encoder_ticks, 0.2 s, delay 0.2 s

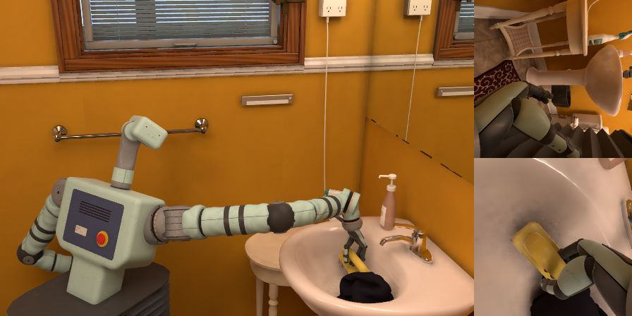R joints 90 97 -80 61 120 -95 54, 510 -642 794, -48 14 -86, 63 -63 -45, 10, tips 12 27 103, 19 49 104, 3 49 104. L joints -2 35 -32 108 136 -54 34, 258 44 605, -30 -86 41, -61 50 61, 81, tips 13 10 103, 18 -89 104, 3 -90 105. Torso joints 76. Camera -946 -1186 1700, 78 53 -34, 56 -83 0
3073,3152,1140,2746,3419,968,2657,10,12,27,103,19,49,104,3,49,104,2023,2443,1681,3275,3601,1432,2432,81,13,10,103,18,-89,104,3,-90,105,76

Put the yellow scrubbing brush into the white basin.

3130,3109,1165,2656,3422,879,2649,64,13,3,104,18,76,105,4,82,103,2023,2443,1680,3275,3601,1432,2432,81,13,10,103,18,-89,104,3,-89,105,76
